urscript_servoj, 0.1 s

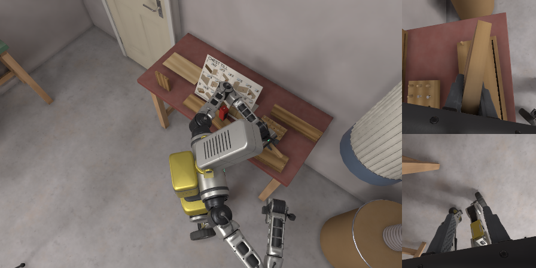R joints 78 67 -80 136 86 -93 -92, 306 -227 208, 0 0 -100, -33 -94 0, 45. L joints 64 53 -82 119 49 -62 4, 458 146 139, 46 -24 -86, -84 -43 -33, 18. Torso joints 475. Base. Camera -37 -377 1580, 6 43 -90, 98 -18 -2
servoj([1.3698, 1.1668, -1.4017, 2.3747, 1.5062, -1.6158, -1.6002]) # right
rq_move(151) # right
servoj([1.1151, 0.9267, -1.4340, 2.0728, 0.8581, -1.0877, 0.0670]) # left
rq_move(214) # left
set_torso([0.475])
set_base([0.000, 0.000, 0.0000])

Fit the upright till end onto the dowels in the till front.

servoj([1.3483, 1.3347, -1.4003, 2.3734, 1.5018, -1.5781, -1.7662]) # right
servoj([1.2233, 0.7500, -1.5478, 2.0096, 0.7307, -1.2793, -0.0463]) # left
rq_move(255) # left
set_base([0.000, 0.000, 0.0003])
